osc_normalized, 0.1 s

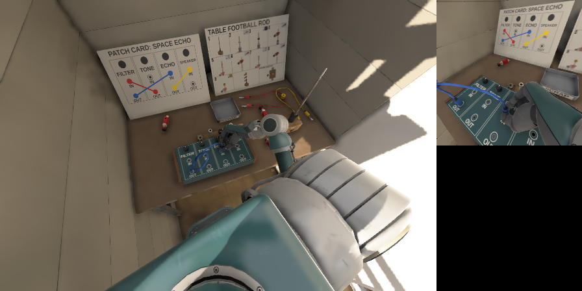R 345 -192 822, -13 62 -77, 99 9 -9, 1, tips 18 36 124, 16 58 126, 7 45 63, -10 43 56, -22 42 51. Head -30 63. Camera 105 -34 1397, 39 -23 -89, -50 -87 0

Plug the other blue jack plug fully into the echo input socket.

[0.000, 0.000, 0.000, 0.000, 0.000, 0.000, 1.00, 0.004, 0.019, -0.013, 0.004, -0.018, -0.014, 0.000, 0.000, 0.000, 0.000, 0.000, 0.000, 0.000, 0.000, 0.000, 0.000, 0.000]
